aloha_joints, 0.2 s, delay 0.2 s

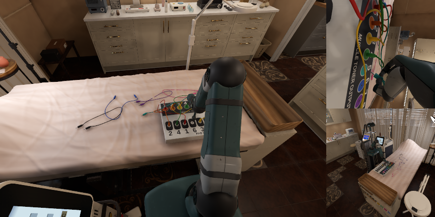R joints 18 41 116 -37 -63, 629 -212 102, 35 -68 -65, 89 45 1, 1, tips 19 35 106, 19 55 108, 7 46 61. Torso joints 620. Base. Head -12 49. Camera 16 156 798, 64 -14 -75, -21 -98 0
[0.319, 0.724, 2.030, -0.645, -1.095, 0.01, 0.019, 0.035, 0.106, 0.019, 0.055, 0.108, 0.007, 0.046, 0.061, 0.620, 0.000, 0.000, 0.000, -0.214, 0.854]

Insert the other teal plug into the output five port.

[0.320, 0.739, 2.027, -0.656, -1.096, 0.00, 0.019, 0.047, 0.100, 0.021, 0.043, 0.101, 0.007, 0.046, 0.062, 0.620, 0.000, 0.000, 0.000, -0.214, 0.854]
